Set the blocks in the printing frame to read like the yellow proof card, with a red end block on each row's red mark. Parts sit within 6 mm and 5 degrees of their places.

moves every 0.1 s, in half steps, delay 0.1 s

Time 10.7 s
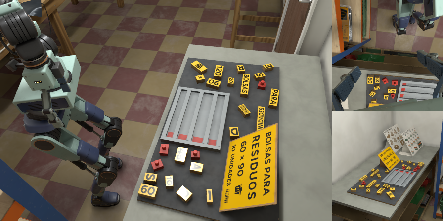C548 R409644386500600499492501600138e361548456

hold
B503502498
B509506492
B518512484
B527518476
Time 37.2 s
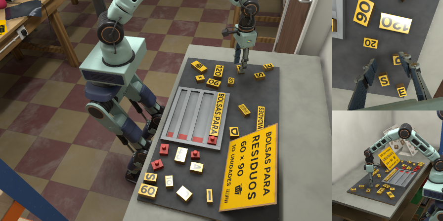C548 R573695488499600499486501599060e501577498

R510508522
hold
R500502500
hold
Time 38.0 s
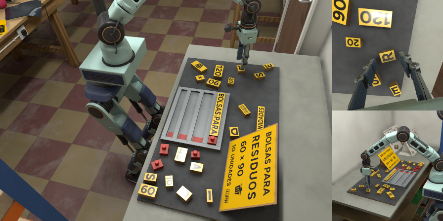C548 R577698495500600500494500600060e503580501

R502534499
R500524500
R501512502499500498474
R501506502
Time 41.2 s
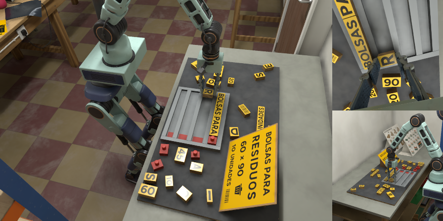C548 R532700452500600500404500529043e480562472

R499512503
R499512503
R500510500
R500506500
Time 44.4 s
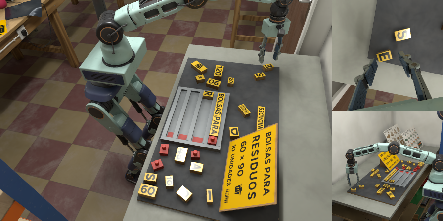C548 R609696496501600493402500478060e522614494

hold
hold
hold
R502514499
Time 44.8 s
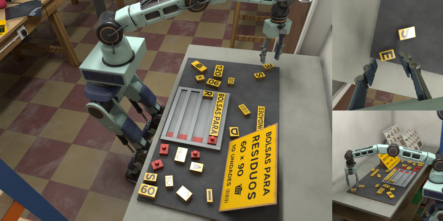C548 R610697496502600493402501478060e522614494

R502530499
R501538497
R502536496
R501526497
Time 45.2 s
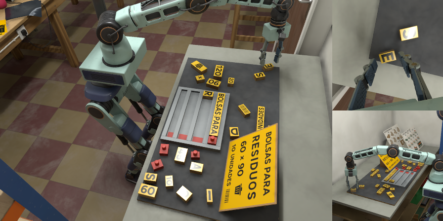C548 R610702496502600493402501478060e522616494

R500516500500500500474
R500504500
hold
hold
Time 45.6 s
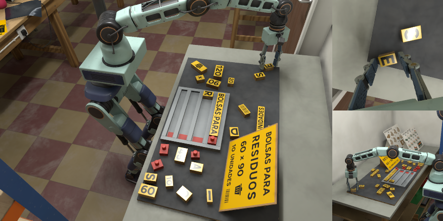C548 R610706496502600493402501478054e523618494

hold
hold
R500498500
R495486496500506500500
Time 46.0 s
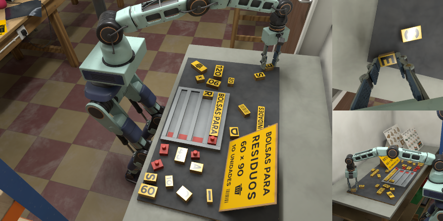C548 R610706496502600493402501478043e523618494

R487472491502518499500
R470456479503542498500
R451448467503564498500
R435446458505580497500
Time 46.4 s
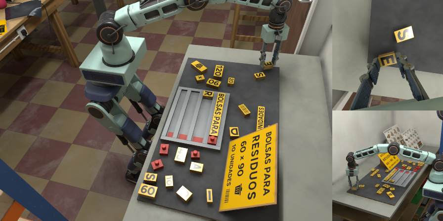C548 R607701493502600494400502494043e520609492

R431458454505586497500e451402493
R428476454506592498500
R430494457504592500500
R431502454504592500500
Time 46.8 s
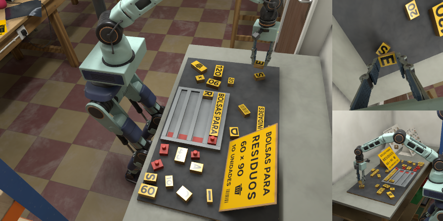C548 R592691484503600497417505555043e509587490

R431500454506590501500
R431498454506590501500
R432500456506590501500
R432500456506590501500
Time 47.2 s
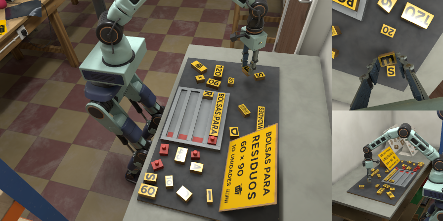C548 R577691474503600499472502596043e500576489

R431500454504592502500
R431500454505592504500
R432500456505590504500
R433500455505590504500
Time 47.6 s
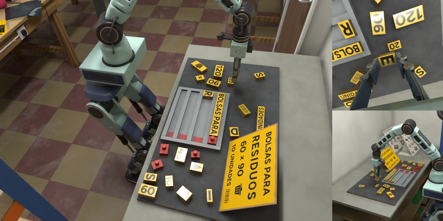C548 R561691464503600501541498591043e493569489

R431500454505592504500e477482505
R431500454506592506500e480484506
R431500454506592506500
R433502455504588507500
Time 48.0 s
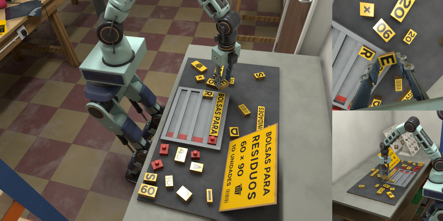C548 R546691454503600504590496543043e488565489

R434506456504586507500
R447520465503570505500
R463532476502548503500
R480534487502526503500
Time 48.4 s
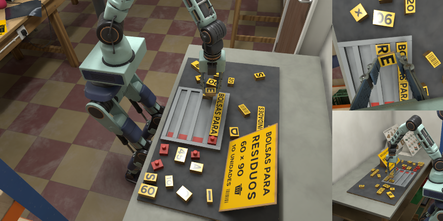C548 R532693445503600506598498483043e486563488

R492526495501510502500
R500514500
R501504502
R500500500
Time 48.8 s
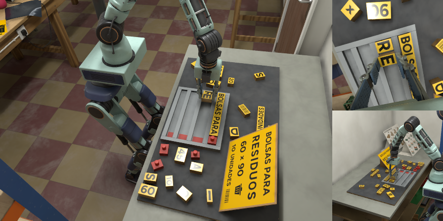C548 R529699443502600507596500471043e489565486

hold
R500500500
R499504503
R499508506
R500512504
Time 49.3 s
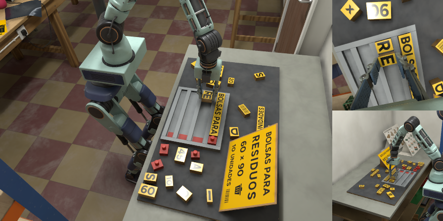C548 R529699444502600507596500471043e489565486

R502512503
R501512502
R501512502
R501510502
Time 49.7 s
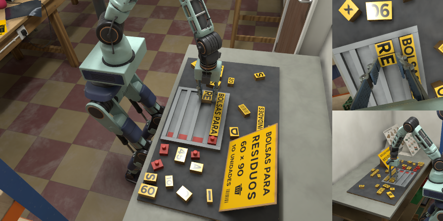C548 R530702444502600507596500471043e490567486

hold
R500502500
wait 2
R500502500500500500510
R500502500500500500507
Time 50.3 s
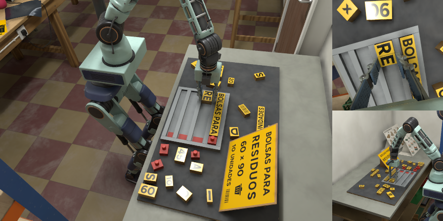C548 R530703445502600507596500471043e491567486

hold
hold
R497492499
R499480498
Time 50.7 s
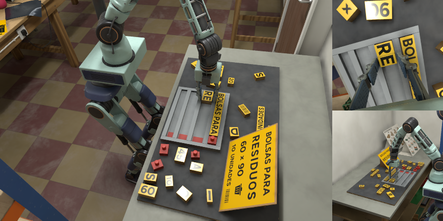C548 R530703445502600507596500471050e491567485

R490470485
R476462463499498498500
R458466437499498498510
R443480413498498501500
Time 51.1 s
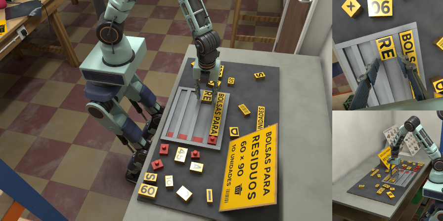C548 R527697441503600507596499472050e487564485

R435492397498496501500
R430498390498496501500
R430502390497496502500e502512447
R430502393496496500500e501516445
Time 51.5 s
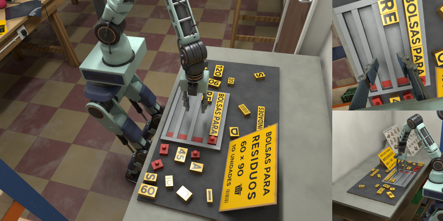C548 R513694420502600506597499474055e484563474

R430500393496496500500
R431500392
R430500390497498502500
R430500390496496500500
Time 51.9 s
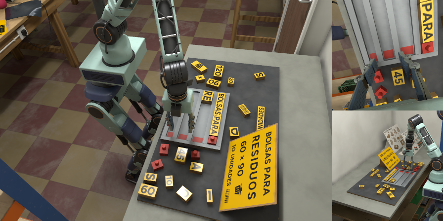C548 R497694397502600504597499477060e483567460

R431500395496496500500
R430500393496498500500
R433504398496498500500
R437508405496496500500
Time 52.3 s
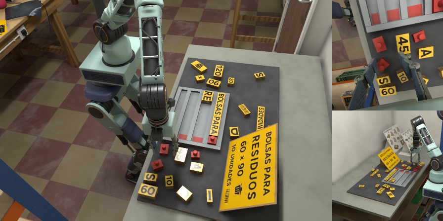C548 R481694373501600502598499479060e479574444

R453510426
R471512454
R486510478
hold
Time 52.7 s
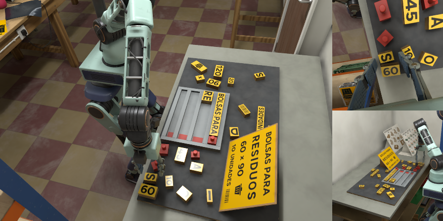C548 R470697357501600501598500481060e475581432

R502502499
R503500501498500501500
hold
hold
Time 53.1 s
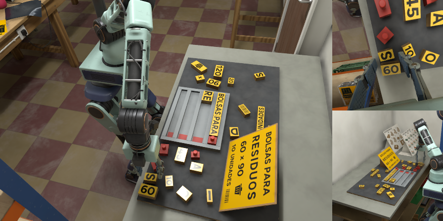C548 R470697356500600500598500481060e475582432

R497514502
R495528503499500503500
R498536504
R501534502
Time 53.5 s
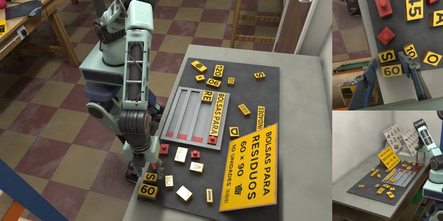C548 R469700357500600500598500481060e476583431

R500524500
R500512500500500500474
R500506500
hold
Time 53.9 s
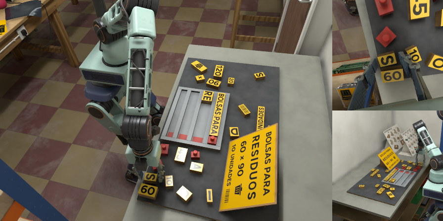C548 R469706357499600500598501481057e477585429

hold
hold
hold
R500496500
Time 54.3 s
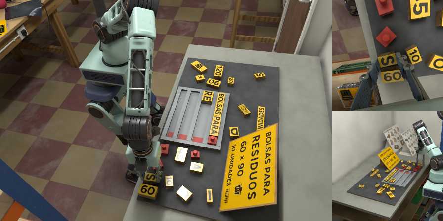C548 R469706357499600500598501481043e477585429

R501486502
R505474504
R520458516e512476530
R539448535
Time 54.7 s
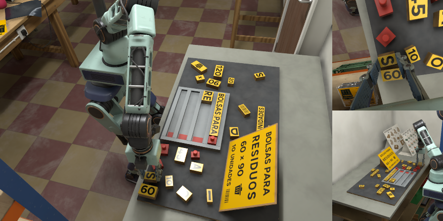C548 R470702357499600500598501481043e477582433

R564450556500502500500
R579460573500504500500
R583476582501504502500
R582492588503504501500
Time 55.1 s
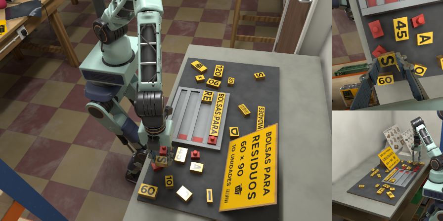C548 R483692368500600499598500479043e481575444

R582500592
R577500595502504499500
R575500599
R570500602502504499500e513484570
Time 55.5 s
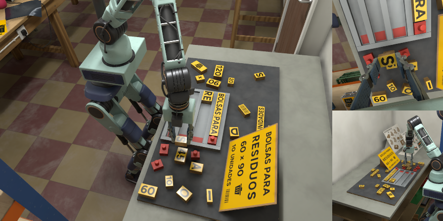C548 R500691388499600499597501477043e486570458

R564500604
R558500603502504499500
R555502605
R550506608502504499500
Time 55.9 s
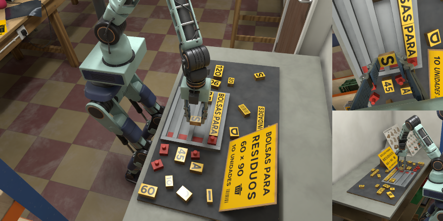C548 R515691410500600499597500474043e488566474

R542520604
R536530591502502499500
R525532562
R510526531500502500500
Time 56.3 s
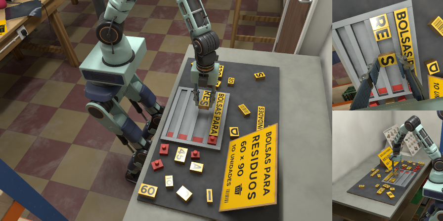C548 R526695432501600500596499472043e488565485

R503516512
hold
hold
hold
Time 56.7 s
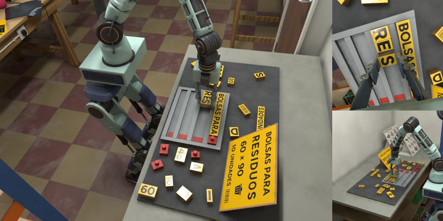C548 R527699437501600500596499471043e490566487

R500504504
R503508508503500501500
R503512508
R502512503
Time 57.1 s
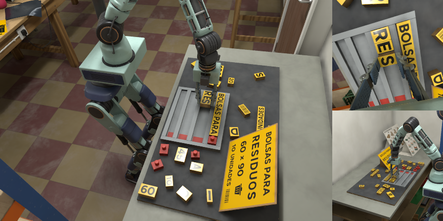C548 R527700437500600500596500471043e490567487

R501512502
R499510503
R499508503
R500506500
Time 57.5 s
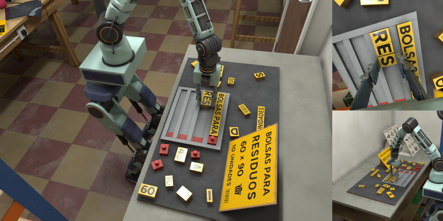C548 R528703438500600501596500471043e492568486

hold
hold
hold
R500500500499498498510
R500500500499498498507
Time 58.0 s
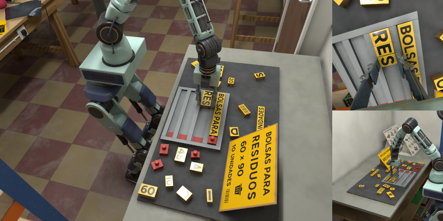C548 R528703438500600501596500471043e492568486

R501502502500500500500
hold
R500494500
R499482498
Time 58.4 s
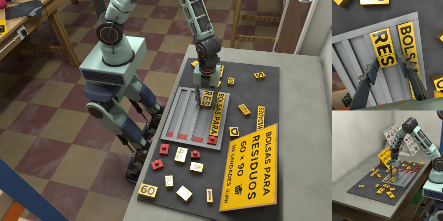C548 R528703438501600501596500471050e492568486

R498470485500506500500
R497462462500516500500
R495466429500526500510
R493476400500538500500e521522465
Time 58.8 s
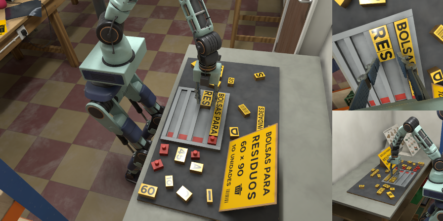C548 R527698435501600500594499466050e490566486

R491490382501546502500e534536452
R491498378500546500500e536542441
R490500376500546500500
R489500374500548500500
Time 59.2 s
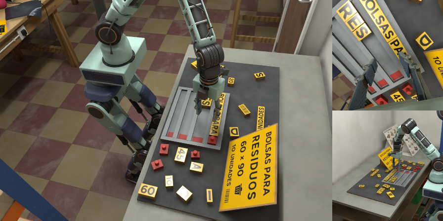C548 R525694411500600501579500439060e496573476

R492500375498548501500
R491500378497546499500
R490498376497548499500
R490500376499548498500
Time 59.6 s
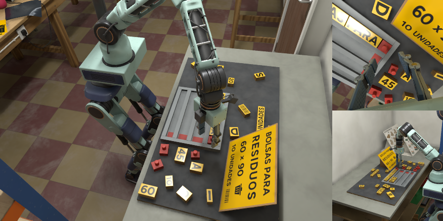C548 R522694383500600501552501415060e501585459

R491500378499546498500
R489500372497546499500
R492500379497544499500
R493504388497542499500
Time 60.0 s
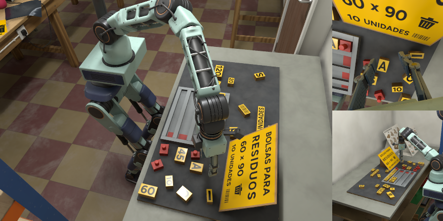C548 R520694356500600501519501402060e499601439

R495510413497532499500
R496512448498520497500
R501508476498510497500
hold
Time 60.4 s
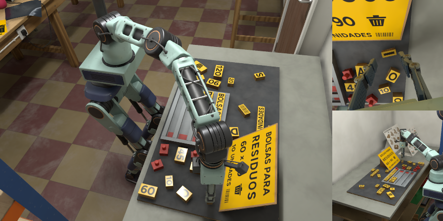C548 R518696338500600501494501400060e489618421

R503500498
hold
hold
R501514502
